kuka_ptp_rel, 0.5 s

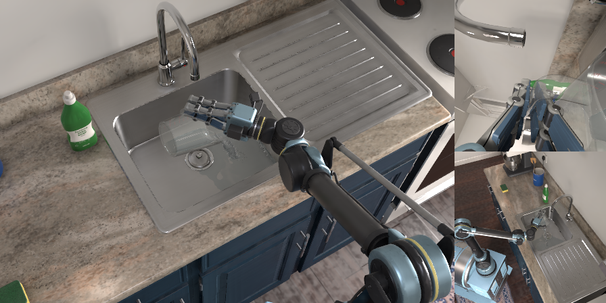R joints -33 -5 121 96 54 1, 642 490 1099, 6 100 8, -8 8 -99, 9. Camera -194 227 2229, 54 11 -84, 24 -97 3

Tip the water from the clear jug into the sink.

PTP_REL {A1 1.02, A2 0.97, A3 1.69, A4 2.41, A5 1.12, A6 0.69}
GRIP(0.0)
